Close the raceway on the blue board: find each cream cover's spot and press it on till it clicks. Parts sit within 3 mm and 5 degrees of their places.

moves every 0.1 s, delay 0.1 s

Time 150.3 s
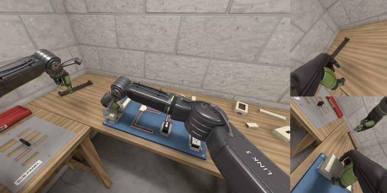C537 R458603359511595528407500537034t515513624i514580625m506545563r490543556l478542551e542560301 L396585382500600500551500414022t515479624i515427625m506457574r490460566l479461559e383545287

R501499499
hold
R501499499499499499500
R501500500498498499500e493495499
R501502500t500525495i503476496e493494500
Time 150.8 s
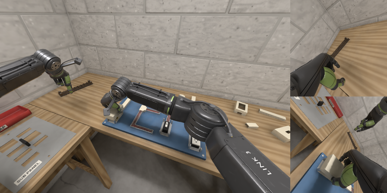C537 R458604359511595528407500536034t515513624i514580625m506545563r490543556l478542551e542560301 L396585382500600500551500414022t515479624i515427625m506457574r490460566l479461559e383545287

R502504499499500500500e496496500
R501504498
R501503499
R501504499
R501506498
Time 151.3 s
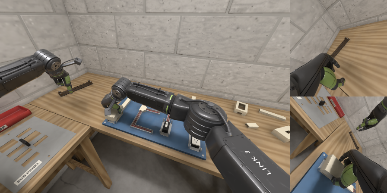C537 R458606359511596526406501535034t514514624i515581625m506545563r490543556l478542551e541558301 L396585382500600500551500414022t515479624i515427625m506457574r490460566l479461559e383545287

R501508499
R501508499
R501504499
hold
hold
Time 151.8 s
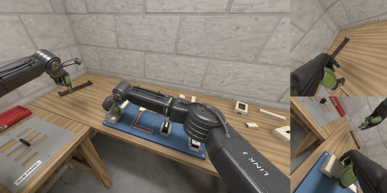C537 R458610359512596526407502535034t514513624i515580625m506545563r490543556l478542551e541561301 L396585382500600500551500414022t515479624i515427625m506457574r490460566l479461559e383545287

R501500498501501501500t502528494i503471494
R501501498501501502500t503537490i504463489
R502503498t504539489i505462488
R502505499500500501500t504540488i505460488
R501509499
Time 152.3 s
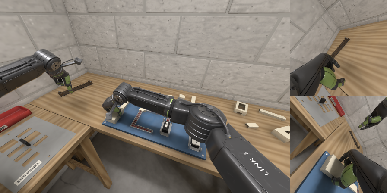C537 R458611359510596527407500536033t514514624i515580625m506545563r490543556l478542551e542562301 L396585382500600500551500414022t515479624i515427625m506457574r490460566l479461559e383545287

R501512499
R501514499
R501517500
hold
R502516500
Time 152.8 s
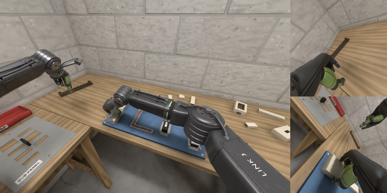C536 R457613360509596528407499536034t512513624i513579625m506545563r490543556l478542551e541564302 L396585382500600500551500414022t515479624i515427625m506457574r490460566l479461559e383545289

hold
hold
R502507500
R502500500t504531494i505470493
R502499500t501511499i502489499
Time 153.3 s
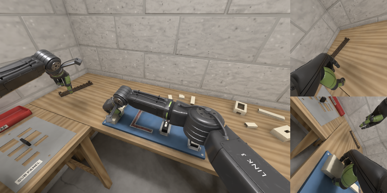C536 R457613360510596528407499537034t512513624i513579625m506545563r490543556l478542551e541563302 L396585383500600500551500414022t515479624i515427625m506457574r490460566l479461559e383545289

R502498500t499499500i500501500
R502498499t498498500i499504500
R502496499t498496499i499505500
R504487498t500491500i500510500m500499505r500498504l501498502
R508479495t503505500i502495500m500499512r500497510l501497509
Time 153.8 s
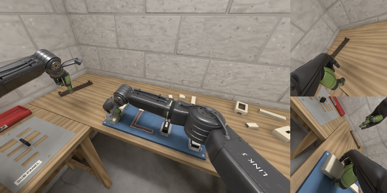C537 R458612359510596527407500536039t512510624i513583625m506545563r490543556l478542551e542563301 L396585382500600500551500414022t515479624i515427625m506457574r490460566l479461559e383545287

R524478488t503508501i502492500e529485504
R542482481501501500500t502518499i502484499m500500505r500500505l500500504
R555489476t500503500i500497500m500500501r500500502l500501501
R559496473500501500500t500502500i500496500
R560499473t500501501m500500501l500500501
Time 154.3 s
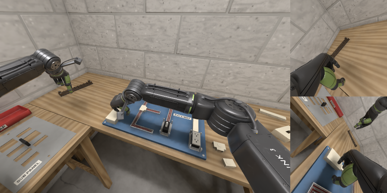C537 R473603353510596528407499537025t515519624i515574625m506544574r490540565l479539559e562557302 L396585382500600500551500414022t515479624i515427625m506457574r490460566l479461559e383545287

R559500473499501500500i500498500e560500483
R559499473499502500500t501510499i501490499m500500499r500500499l501500500e559497478
R559499473t502524494i503476494m500500497r500500497l500500497
R560500473500501500500t500499500i500501500m500500501r500501500l501500500
R560500473500501500500m500500502r500500501l500500501
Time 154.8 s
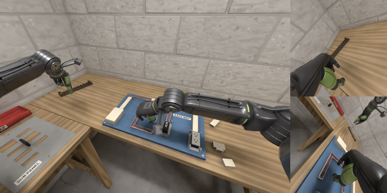C537 R504603339510596528408498539010t516528623i516563624m506543573r490540565l479539559e594557291 L396585382500600500551500414022t515479624i515427625m506457574r490460566l479461559e383545287

R560500473i498515503m500500502
R560500473499501500500e546499452
R560500473e543497446
R560500473500501500500e538498441
R560500474500502500500e533498437
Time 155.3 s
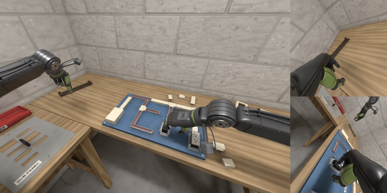C537 R539603323509596528409497541023t515520624i515573625m506543574r490540566l479539560e624557260 L395585382500600500551500414022t515479624i515427625m506457574r490460566l479461559e382545287

R559500474
R559500473
R559500474500501500500
R559501474
R558501474500501500500
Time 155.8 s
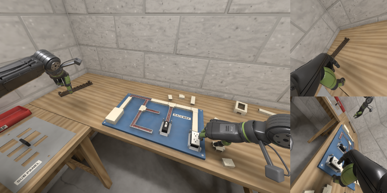C537 R567603311510595528410496543023t515520624i515573625m506543574r490540566l479539560e633557231 L395585382500600500551500414022t515479624i515427625m506457574r490460566l479461559e382545288

R558500474
R559500474500501500500
R558500475500501500500e492498458
R558501475e491500465
R558500474500501499500e491502471
